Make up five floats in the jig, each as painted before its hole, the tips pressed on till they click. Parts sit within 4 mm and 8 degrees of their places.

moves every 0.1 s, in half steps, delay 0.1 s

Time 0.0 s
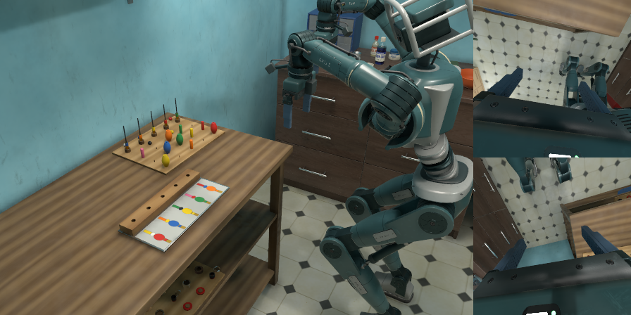C532 R574633609501600500444500417110e629590659 L542639522500600500556500583110e585597463

hold
B501502502
B503506508
B506512517
B508518525
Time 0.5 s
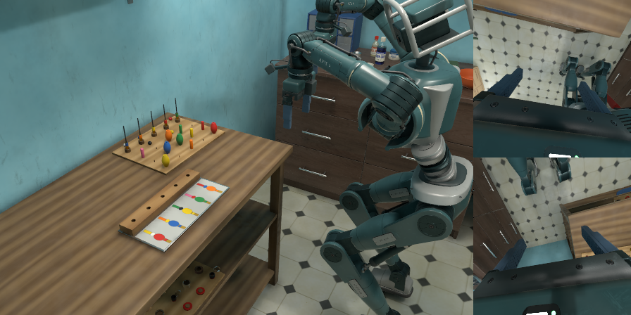C532 R572633607501600500446500416110e627590658 L541638519500600500554500584110e585597462

B510523533
B512528539
B514532544
B516535548
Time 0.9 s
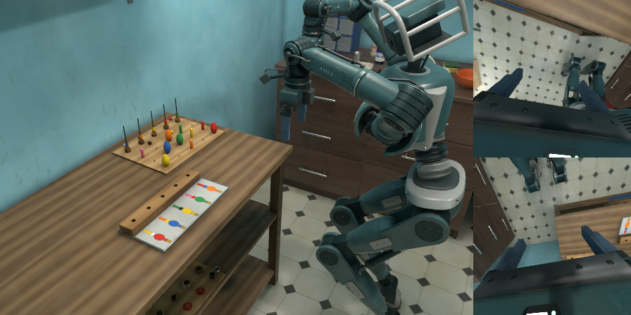C532 R556633590501600500456500410110e604590646 L536638499500600500544500590110e587597446

B516535550
B516536551
B515536551
B515536549
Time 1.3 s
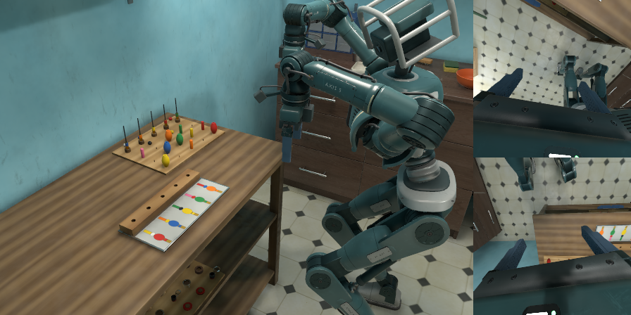C532 R541633569501600500468500405110e584590634 L533639476500600500531500595110e590598433

B514533546
B513529541
B511525535
B510520528
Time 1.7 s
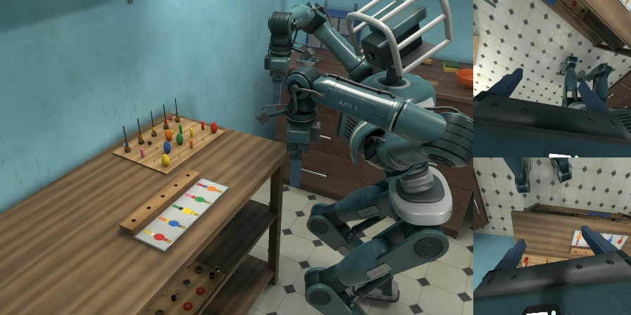C532 R529633546501600500481500402110e562590615 L533639453500600500518500598110e596598417

B507514520
B504508512
B502504506
B506505511
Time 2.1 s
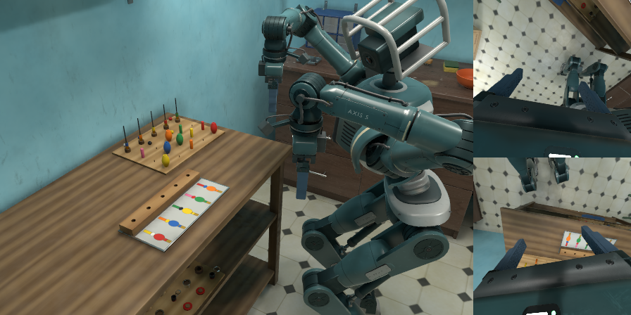C532 R525633536501600500487500401110e552590605 L534639443500600500513500599110e599598410

B515511524
B525520541
B532527554
B537532563
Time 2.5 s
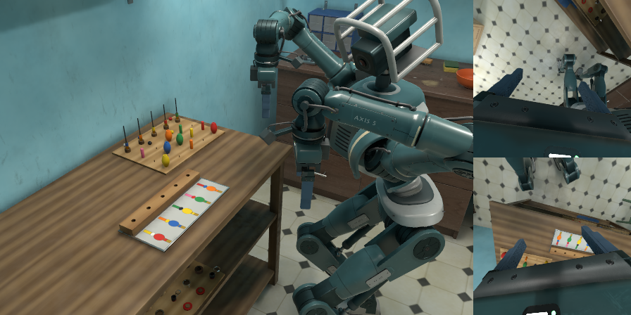C532 R517633524500600500495500400110e541590597 L534638432500600500504500600110e601597406

B541536569
B543537572
B541535570
B537532564
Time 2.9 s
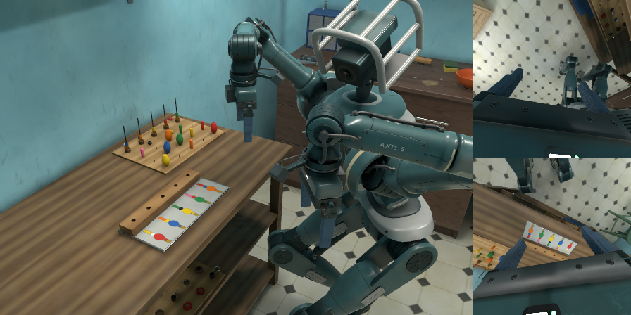C532 R501633490501600501516500401110e510590568 L536639404500600500484500599110e608598392

B532527555
B524521542
B516513528
B507506513
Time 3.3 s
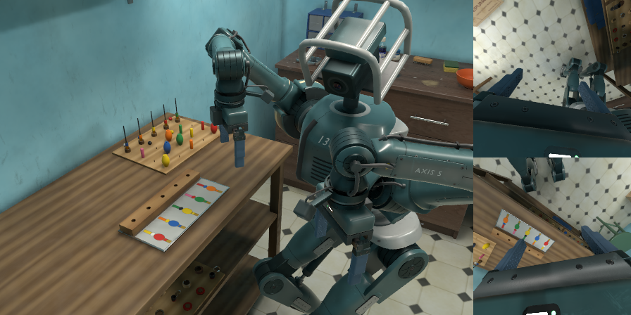C532 R494633463501600501531501405110e488590537 L543639383500600500468500595110e616598382

hold
hold
hold
hold
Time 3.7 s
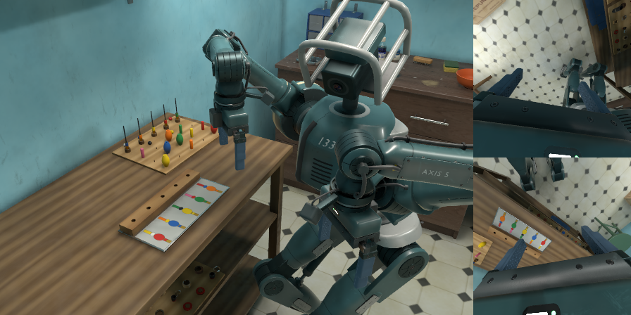C532 R494633463500600500532500405110e488590536 L543638384500600500468500595110e617597382

hold
hold
R494504515500506500460
R488510534500514497460
R478518561500526497460
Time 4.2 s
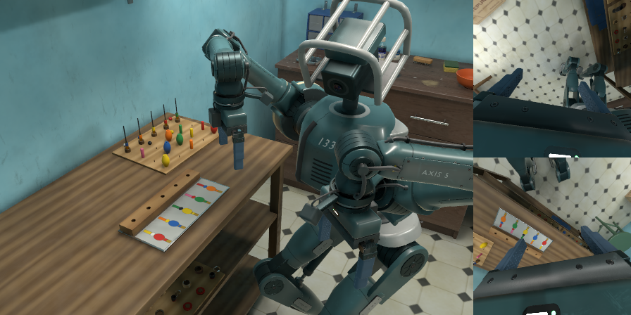C532 R493633465501600500529500404104e488591537 L543639383500600500468500595110e617597382

R470526583501538494460
R465528596501548494460e496516601
R464530599500556493460e504518605
R466528598498562491460e511522604
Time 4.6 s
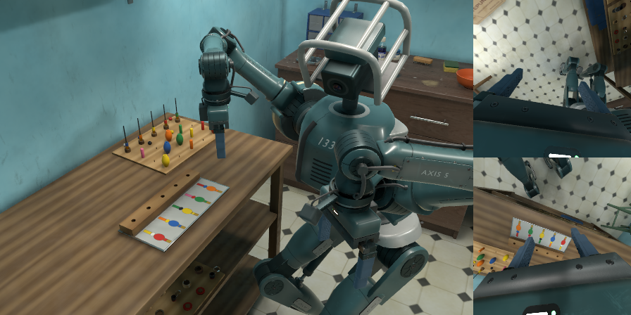C532 R487639482504600500499500400068e485594554 L543639383500600500468500595110e617598382

R466528598498566491463e516530601
R465528594498566491500e520534597
R466528588498566491500e524536589
R468526584497566492500e529538586
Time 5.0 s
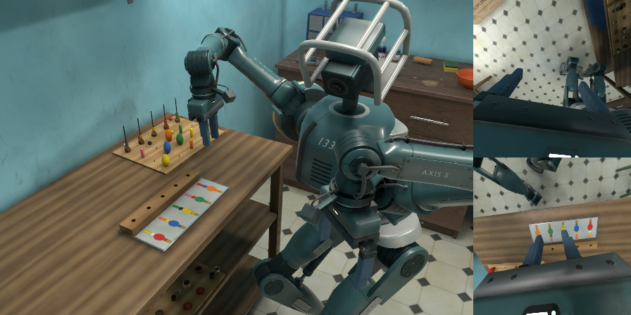C532 R479645503510599494452500412032e488600577 L543639383500600500468500595110e617598382

R468524581495566494500e534544582
R467522580494568495500e538546577
R468522577494568495500
R469522576493566498500
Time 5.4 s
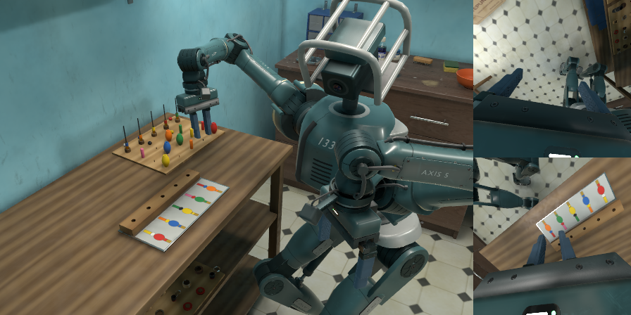C532 R472650520510598485415500447026e496609594 L543639383500600500468500595110e617598382

R468524574493566498500
R468522574493566498500
R468522574492568499500
R468522574493568500500
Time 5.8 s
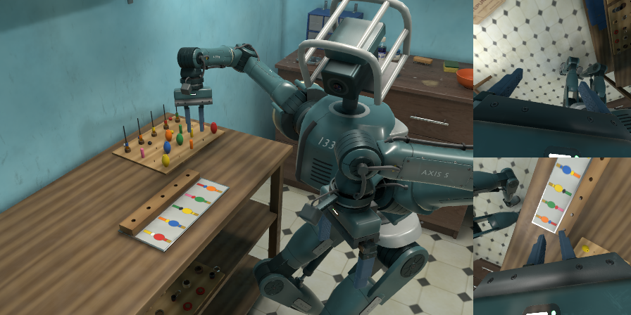C532 R466655537502597476400500494026e504622607 L543639383500600500468500595110e617597382

R467522572493566500500
R466522575492566503500
R466522578492568503500
R464522579494568505500
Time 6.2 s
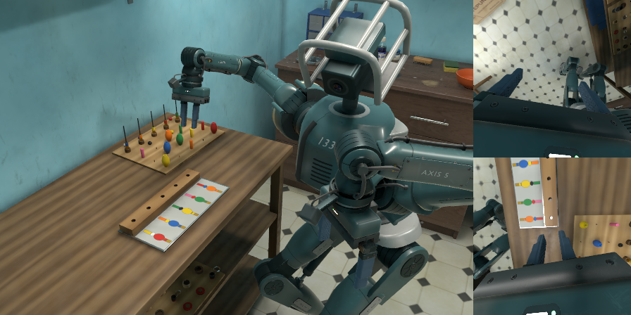C532 R458660553487595473410500543026e514635615 L543639383500600500468500595110e617597382

R464522579495568506500
R464522582495568506500e534552509
R465522584495566506500
R464524585496566508500
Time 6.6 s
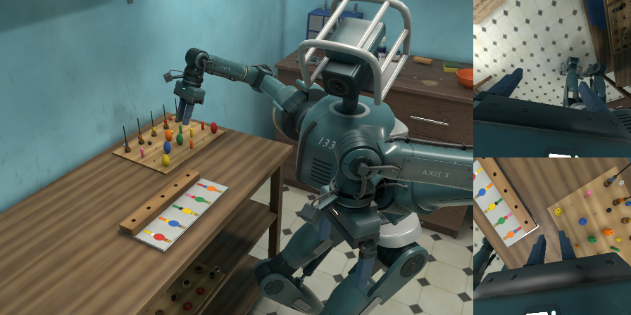C532 R451665570471593479442500582026e522646618 L543639383500600500468500595110e616597382

R464524589497566510500
R465524594499568508500
R463526598499568508500e513518500
R463528600500566507500e507514500
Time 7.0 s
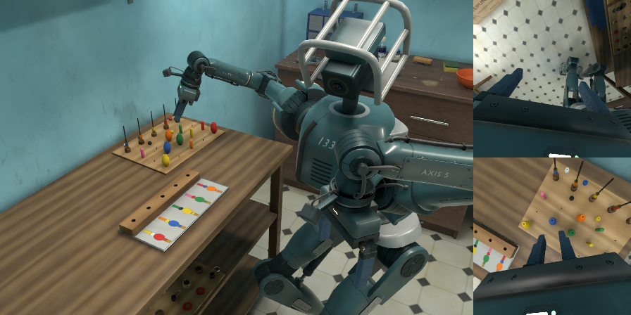C532 R442671592458591498495500600026e528654619 L543639383500600500468500595110e616598382

R460528607502566509500e506506501
R460528607502560509500e494494499
R462528603503554508500e490486500
R466526598504548505500e487482500
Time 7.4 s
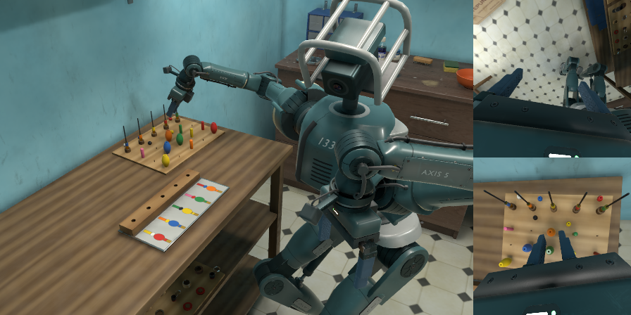C532 R434678615456588518539500592026e528653619 L543639383500600500468500595110e617597382

R470524587504540505500e484480499
R477514562504526505500
R486508535502514503500
R494502515
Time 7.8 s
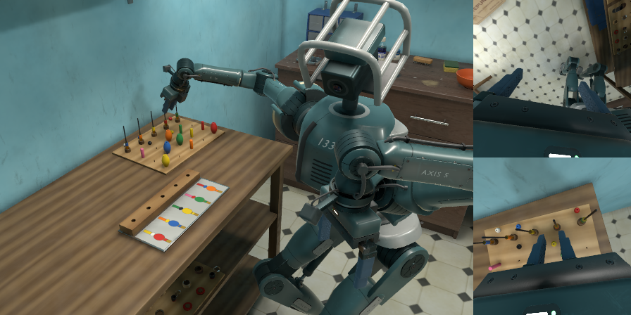C532 R429681629459587529557500582026e525650619 L543639383500600500468500595110e616598382

hold
hold
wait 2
R497512502
R493526508
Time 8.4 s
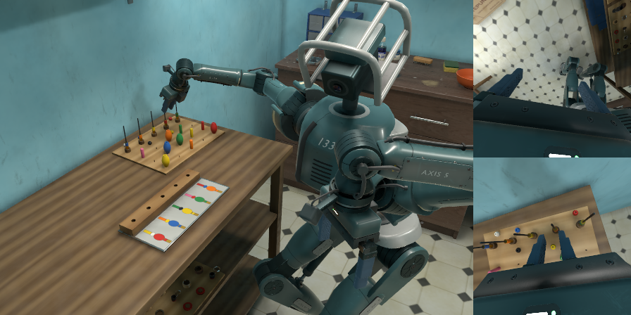C532 R429682630459586529558500581026e525650619 L543639383500600500468500595110e616598382

R486546515
R482558519e490480500
R480556517e486476498
R485544514500500500500e486482498
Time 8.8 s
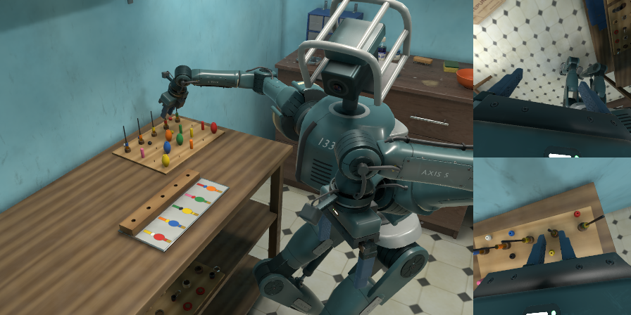C532 R426690633459587529558500581026e524648619 L543639383500600500468500595110e616598382

R489526508
R494514505
hold
R500502500
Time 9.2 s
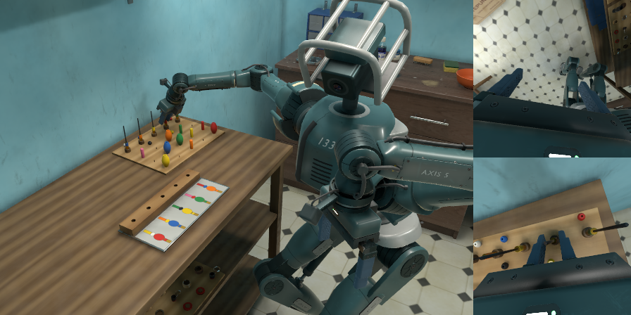C532 R424697635459587529558500581026e521645618 L543639383500600500468500595110e617597382

R500500500500500500474
hold
hold
hold
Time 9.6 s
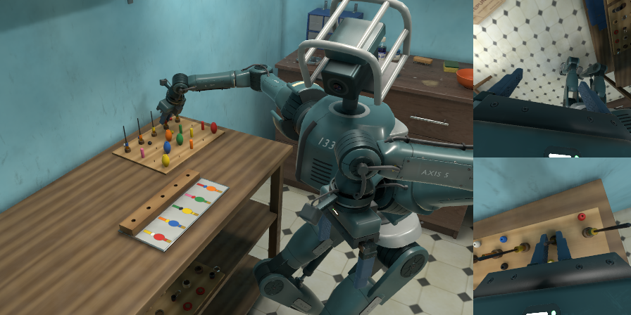C532 R424697635459587529558500581012e521645618 L543639383500600500468500595110e616597382

hold
hold
R499484498
R499468498
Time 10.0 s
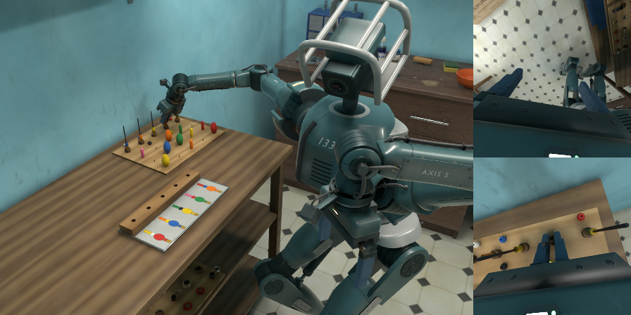C532 R424697635460587529558500581010e521645618 L543639383500600500468500595110e616597382

R501454494
R500448487498498501500
R501452474
R500462457500498500500
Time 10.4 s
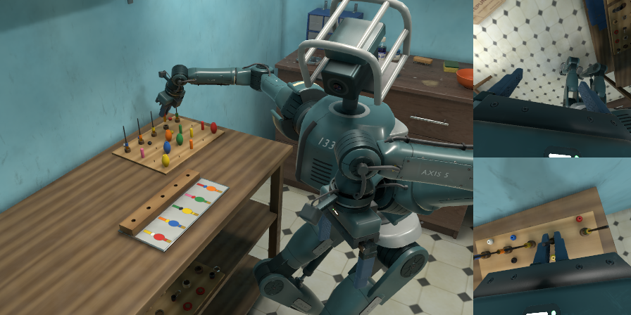C532 R424687633459587529558500582010e521645618 L543639383500600500468500595110e616597382

R501474434502496499500
R502484419500496500500
R501494404500494500500
R501500394499492498500
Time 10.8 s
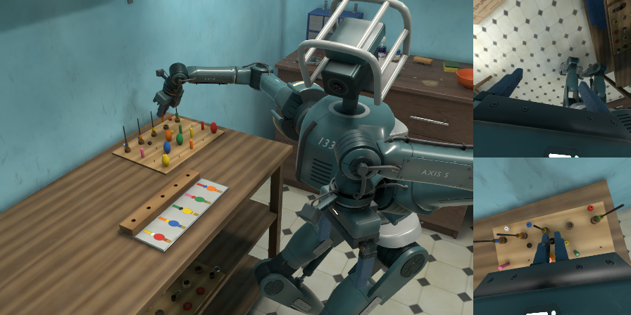C532 R424682618458586528556500583010e520644618 L543639383500600500468500595110e616597382

R500504387499492498500
R501504384499492498500
R501504384499490498500
R501504384500490500500
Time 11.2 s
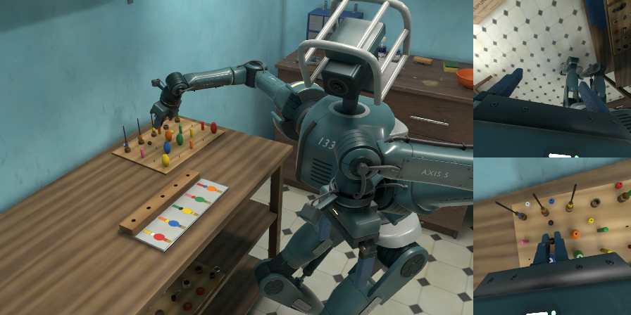C532 R424683594457587525550499586010e515640616 L543639383500600500468500595110e616597382

R502506386500490500500e455468474
R501506384499490498500
R499502386498490501500
R501506384498488501500
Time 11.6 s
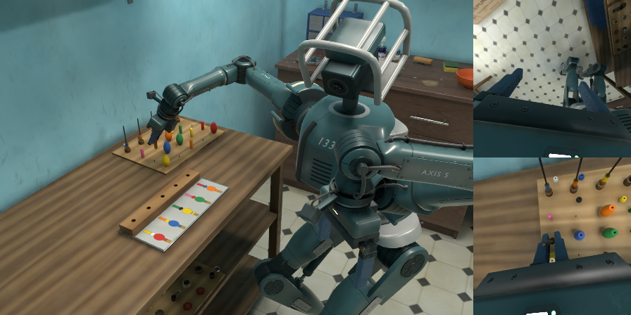C532 R425684569456587522544499590010e505634610 L543639383500600500468500595110e616597382

R502504383499488498500
R502504383499490498500
R501504384500490500500e440468430
R500506387500490500500
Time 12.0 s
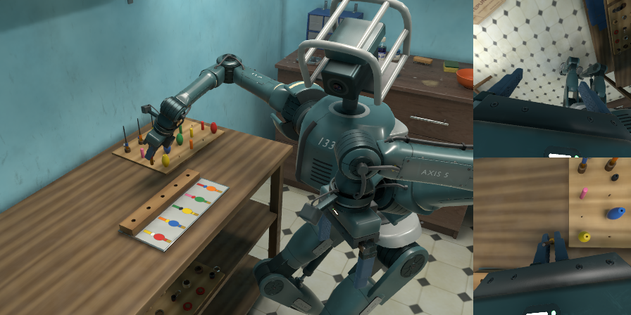C532 R425685541454587518536499593010e489626595 L543639383500600500468500595110e616598382

R501502384500490500500
R502504386499490498500
R502504386497490500500
R502504386498492501500e462488409
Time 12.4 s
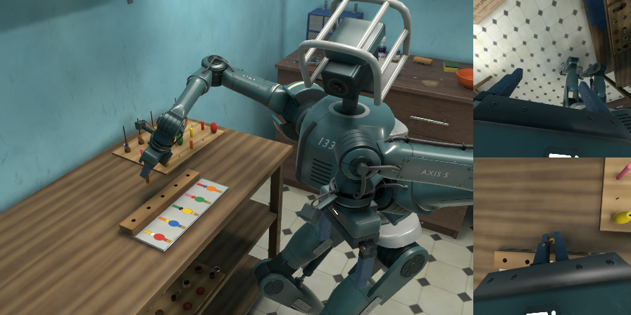C532 R425686519453587515530499595010e480623582 L543639383500600500468500595110e616598382

R502504386500492500500e466490405
R500504387500492500500e472496403
R501506392500494500500
R502504406498496501500
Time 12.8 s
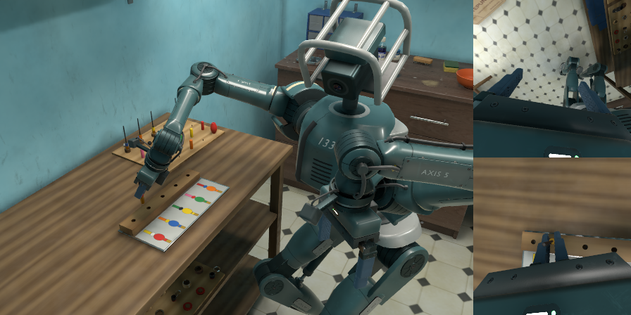C532 R425687495452587513525499597010e472622561 L543639383500600500468500595110e616597382

R502502433498496501500
R500500460
R500500483
hold
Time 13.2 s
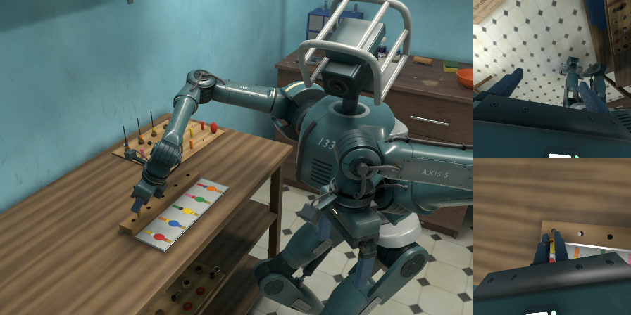C532 R426688482452587511523500597010e470623547 L543639383500600500468500595110e616597382

hold
hold
R500500500
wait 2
R489500506
R480502510
R476506511
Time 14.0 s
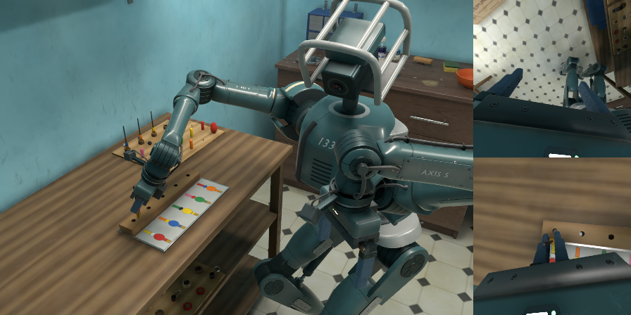C532 R425688482452587511523500597010e470623547 L543639383500600500468500595110e616598382

R477510510
R485514506
R492516503
R498516501
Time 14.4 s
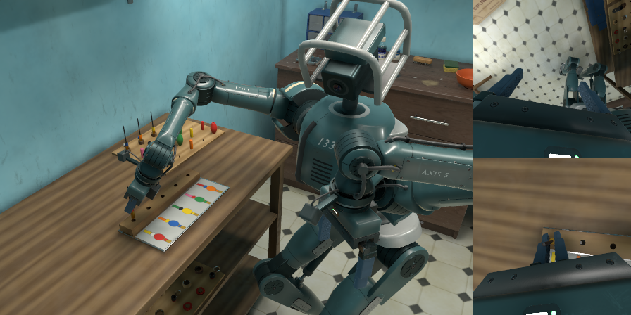C532 R421690484452587511523500597010e470625548 L543639383500600500468500595110e616598382

R500514500
R500518500
R500522500
R500524500
